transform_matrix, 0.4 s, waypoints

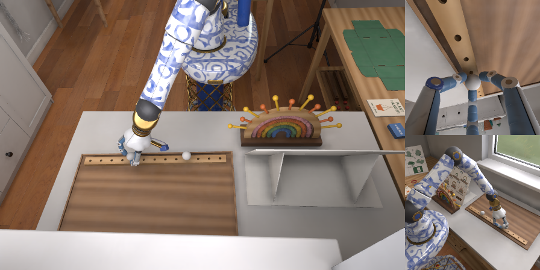R 508 -252 50, 6 -42 -91, 73 -60 33, 30, tips 0 -21 147, 20 11 147, -21 12 146. Base. Camera 992 50 836, -59 -6 -81, -4 100 -4
matrix: 0.685 0.725 0.064 0.508 0.678 -0.603 -0.420 -0.252 -0.266 0.332 -0.905 0.050; gripper: 0.030; thumb: 0.000 -0.021 0.147; index: 0.020 0.011 0.147; middle: -0.021 0.012 0.146
base: 0.000 0.000 0.000

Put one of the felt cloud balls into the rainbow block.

matrix: 0.685 0.725 0.065 0.508 0.678 -0.603 -0.420 -0.251 -0.266 0.332 -0.905 0.064; gripper: 0.011; thumb: 0.000 -0.012 0.143; index: 0.009 0.005 0.141; middle: -0.011 0.006 0.142
